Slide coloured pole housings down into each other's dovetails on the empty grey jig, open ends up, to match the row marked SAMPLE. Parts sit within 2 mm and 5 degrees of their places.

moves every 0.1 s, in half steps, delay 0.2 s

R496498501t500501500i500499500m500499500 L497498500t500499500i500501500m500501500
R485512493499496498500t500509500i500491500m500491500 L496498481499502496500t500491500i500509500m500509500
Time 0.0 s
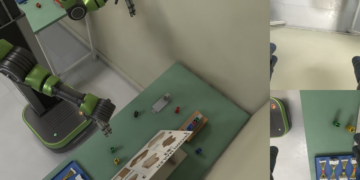C559 R461752353500600500572500430126t500425646i512574647m488574647e398669374 L491749545500600500428500570126t500575645i512426647m488426647e427707495

R469534485498492494500t500512500i500488500m500488500 L493498453499506488500t500488500i500512500m500512500
R444562474497484490500t500511500i500489500m500489500 L489498414498510480500t500489500i500511500m500511500
R421582466496478488500t500510499i500490499m500490499 L486498379496514474500t500489500i500511500m500511500
R400592464495472486500t500511500i500489500m500489500 L484498356492514471500t500489500i500511500m500511500
R384594470493470487500t500511500i500489500m500489500 L484500346489512471500t500489500i500511500m500511500
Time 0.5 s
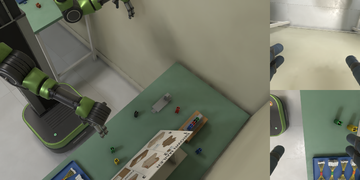C559 R456759350504600499576497435106t500438646i512561647m488561647e394675374 L491749536507600499431506573106t500563646i512439647m488439647e422708492

R373586481495468489500t500512500i500488500m500488500 L486502345486510471500t500489500i500511500m500511500
R364576490494468492500t500511500i500489500m500489500 L488502343484510472500t500489500i500511500m500511500
R358564499494468495500t500511500i500489500m500489500 L489502345486510473500t500489500i500511500m500511500
R354554507494468495500t500512500i500488500m500488500 L488500343484508475500t500489500i500511500m500511500
R351542517495468496500t500512500i500488500m500488500 L488502343484506477500t500489500i500512500m500512500
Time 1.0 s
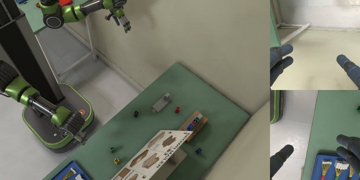C559 R430779345512599497588488454071t500455646i512544647m488544647e370696380 L489749502528595490441525577072t500545646i512456647m488456647e401710484

R349530523496468501500t500512500i500488500m500488500 L488502341484506482500t500488500i500512500m500512500
R347516532497470502500t500504499i500497499m500497499 L489502345485506483500t500498499i500501499m500501499
R349504538496472505500t500513497i500490498m500490498 L490500354489506485500t500491498i500507499m500507499
R352494545498472504500t500503499i500497499m500497499 L493502374492504486500t500495500i500505500m500505500
R353484550497474507500t500511497i500491498m500491498 L493502399493504487500t500491498i500507499m500507499
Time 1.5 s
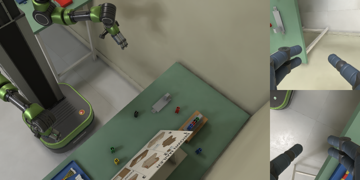C559 R398786349515599498596485477043t500470645i512530646m488530646e342708395 L487749467542589480450541576047t500532645i512468647m488468647e391709487

R360476552499474508500t500498501i500501501m500501501 L495500432493504490500t500483495i500514497m500514497
R370468552499476508500t500506499i500496500m500496500 L497500465t500496499i500504499m500504499
R389466548500480507500t500495502i500502501m500502501 L499500488t500506502i500497501m500497501
R412468542500484507500i500502501m500502501 L499500498499500498500
R441476528500490507500 Lt500506502
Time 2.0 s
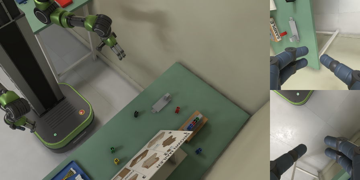C559 R367782360510599499599489497028t500478644i512523646m488523646e317709414 L486749450548584476455547576022t500519643i512480645m488480645e393709490

R469488515
hold
R498500501
hold
hold
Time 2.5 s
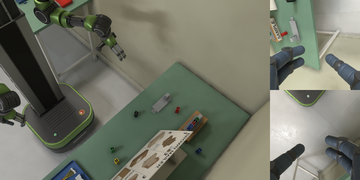C559 R357778364507600500600493503035t500473645i512526647m488526647e308707423 L486749449548584475455548576035t500527645i512474646m488474646e393709490

hold
hold
R498498501 L500498503
hold
hold
L498498501
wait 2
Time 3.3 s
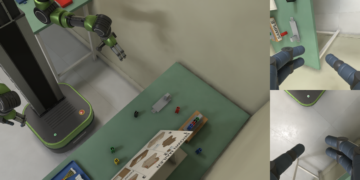C559 R357778364507600500600493503035t500473645i512526647m488526647e308707423 L486749450548584475455548576035t500527645i512474646m488474646e393709490

hold
B504503500
R498500501 B511507500
R501500502 B519512500
B526516500
B534520500
B540524500
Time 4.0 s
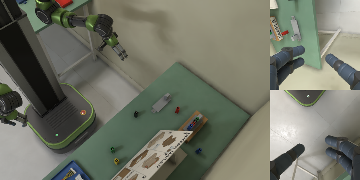C559 R360778364507600500600493503035t500473645i512526647m488526647e313707422 L490748449549584475456548576035t500527645i512474646m488474646e397709489

B545528500
B550531499
B554533499
B557535500
B559537500
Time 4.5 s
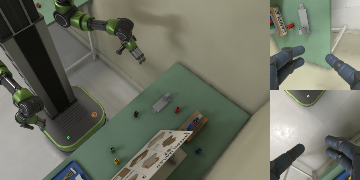C559 R386778358507600500600493503035t500473645i512526647m488526647e337707416 L515749443548584475456548576035t500527645i512474646m488474646e422709484

B561538500
B562538499
B561538500
B560537500
B557536500
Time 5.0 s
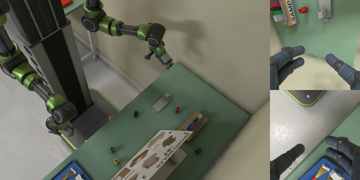C559 R422778350507600500600493502035t500473645i512526647m488526647e373707408 L552749435548584475456548576035t500527645i512474646m488474646e458709476

B554533499
B550531500
B545528500
B540525500
B533520499
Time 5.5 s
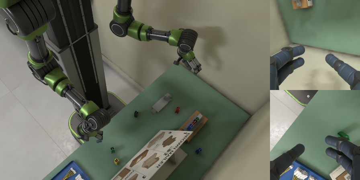C559 R456778342507600500600493502035t500473645i512526647m488526647e407706401 L586749427548584475456548576035t500527645i512474646m488474646e492709468

B527516500
B519512500
B512507500
hold
hold
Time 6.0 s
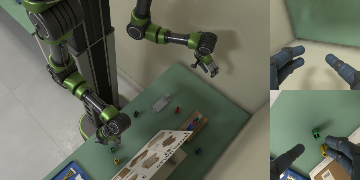C559 R475778338507600500600493502035t500473645i512526647m488526647e426706396 L605749423548584475456548576035t500527645i512474646m488474646e511709464

R494502499 B500500500
R497514492
R501528484501500502500
R504538485502502503500
R503540490504502505500
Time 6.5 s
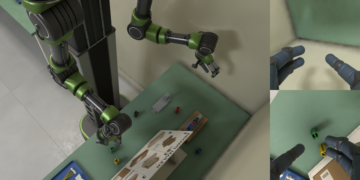C559 R475778337507600500600493502035t500473645i512526647m488526647e428707396 L605749422548584475456548576035t500527645i512474646m488474646e512709463

R500528497
hold
hold
hold
hold
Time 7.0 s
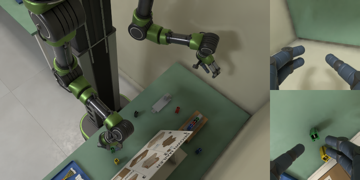C559 R476785335505600502600495501035t500473645i512526647m488526647e431708393 L606749422548584475456548576035t500527645i512474646m488474646e512709463

R501520502
R501540502502498499500
R502552503
R501550502
R500542503
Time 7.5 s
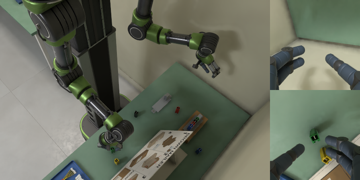C559 R476788335505600502600495502035t500473645i512526647m488526647e432708392 L606749422548584475456548576035t500527645i512474646m488474646e512709463

R498534501
R498520501
hold
R498502501
hold
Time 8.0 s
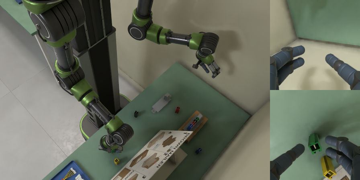C559 R477797335505600502600495502035t500473645i512526647m488526647e434709390 L606749422548584475456548576035t500527645i512474646m488474646e512709463

hold
Rt500507501i500495501m500495501
hold
Rt500508500i500495501m500494500
Rt500508500i500495501m500493500
Rt500506499i500494500m500493499
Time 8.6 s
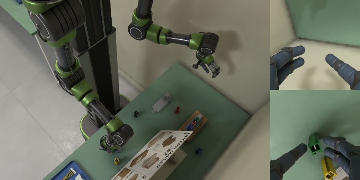C559 R477798335505600502600495502026t500479646i512522648m488522648e434709390 L606749422548584475456548576035t500527645i512474646m488474646e512709463

Ri500493499m500493499
Ri500493499
Ri500493499
Rt500502500i500493499
Rt500503500i500493499
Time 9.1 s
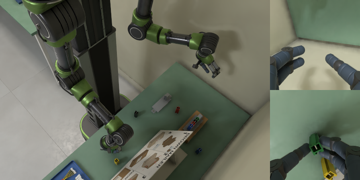C559 R477798335505600502600495502012t500485646i512516648m488514647e434709390 L606749422548584475456548576035t500527645i512474646m488474646e512709463

Rt500505499i500493498
Rt500506498i500493498
Rt500507498
R501496502t500508497
R507480510500504500500
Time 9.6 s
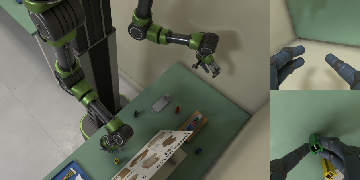C559 R477798335505600502600495502011t500485646i512514649m488513647e434709390 L606749422548584475456548576035t500527645i512474646m488474646e512709463

R519462523499510498500
R542456548496520495500
R566458571495530489500
R583464590494540482500
R590468600496546478500
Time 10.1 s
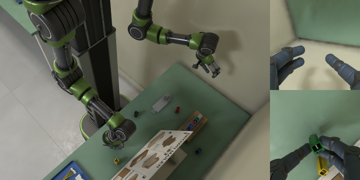C559 R480793339506600501600494497010t500487645i512515649m488513647e432708391 L606749422548584475456548576035t500527645i512474646m488474646e512709463

R595470604501552477500
R598470604506556481500
R599470606512558489500
R601470605515556497500
R601472605516554505500
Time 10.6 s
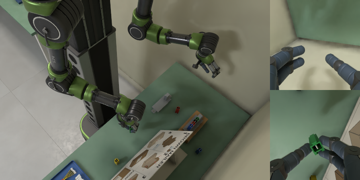C559 R502785362520598493589479459010t500487645i512515649m488513647e427708385 L606749422548584475456548576035t500527645i512474646m488474646e512709463

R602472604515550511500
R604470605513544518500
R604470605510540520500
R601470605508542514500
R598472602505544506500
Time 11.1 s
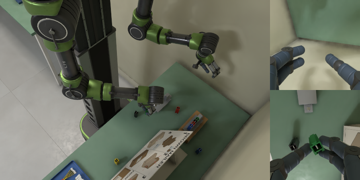C559 R524779385510599496568490428010t500487645i512515649m488513647e442710378 L606749422548584475456548576035t500527645i512474646m488474646e512709463

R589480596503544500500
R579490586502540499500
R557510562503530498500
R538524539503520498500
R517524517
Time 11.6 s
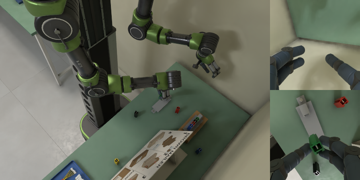C559 R544775405504600495543494410010t500487645i512515649m488513647e463709380 L606749422548584475456548576035t500527645i512474646m488474646e512709463

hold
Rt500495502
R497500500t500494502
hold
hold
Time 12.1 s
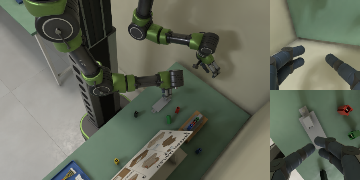C559 R547778409504600497538495408003t500489645i512507647m488513647e467708381 L606749422548584475456548576035t500527646i512474646m488474646e512709463

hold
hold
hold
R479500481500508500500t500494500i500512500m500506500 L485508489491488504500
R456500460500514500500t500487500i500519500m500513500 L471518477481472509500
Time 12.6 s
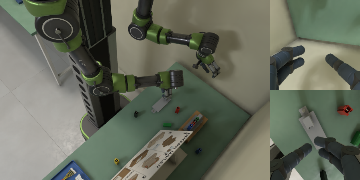C559 R547778409505600497538495408006t500486645i512507646m488513647e467708381 L606749422548584475456548576035t500527645i512474646m488474646e512709463

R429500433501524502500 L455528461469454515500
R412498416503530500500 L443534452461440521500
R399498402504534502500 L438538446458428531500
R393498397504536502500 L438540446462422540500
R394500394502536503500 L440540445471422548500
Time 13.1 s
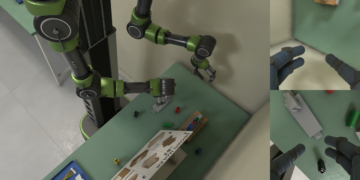C559 R536778397504600497524497403034t500474645i512525647m488525647e455710379 L599755415548584473432554550035t500527645i512474646m488474646e511709465

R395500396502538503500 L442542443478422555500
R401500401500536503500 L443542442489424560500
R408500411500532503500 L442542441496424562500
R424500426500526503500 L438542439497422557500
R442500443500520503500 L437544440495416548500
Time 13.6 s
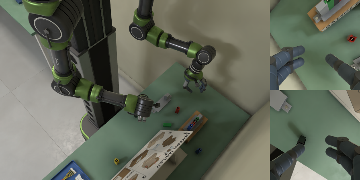C559 R515778376502600500499500400035t500473645i512526647m488526647e432709382 L587763404531593480405531496036t500527646i512474646m488474646e514709463

R465500466 L434546439498410541500
R482500486 L435546441500408537500
R493500497498502501500 L434548439504408536500
L435548438506408535500
L435548438512408533500
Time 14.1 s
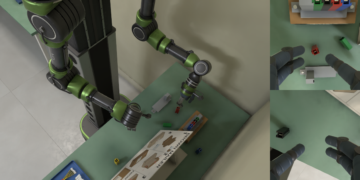C559 R503778365500600500485500401035t500473645i512526647m488526647e427707389 L571774389502600491427495432036t500527646i512474646m488474646e518710462

L437548440515408531500
L442548443517416527500
L449546450516426523500
L463544463512444516500
L474540474508462511500
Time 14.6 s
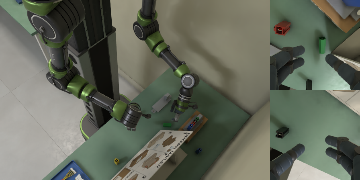C559 R503778364500600500484500401035t500473645i512526647m488526647e427707390 L557785376482598497487495401036t500527646i512474646m488474646e519710463

L486526488504480505500
hold
L497502500500498500500
hold
hold
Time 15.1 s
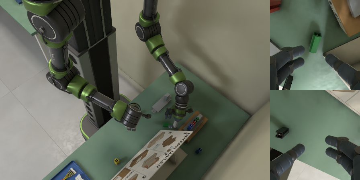C559 R503778364500600500484500401035t500473645i512526647m488526647e427707389 L553792372476597497510500401036t500527646i512474646m488474646e522710461

L501518502500498500500
L503536500
L503546500
L503542500
L500540503
L500536503
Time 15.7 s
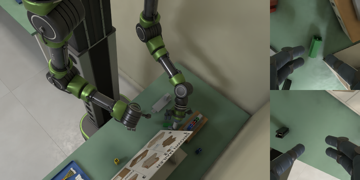C559 R503778364500600500484500401035t500473645i512526647m488526647e427707389 L553796372476597497511500401036t500527646i512474646m488474646e523710459

L498524501
hold
hold
L498500501
hold
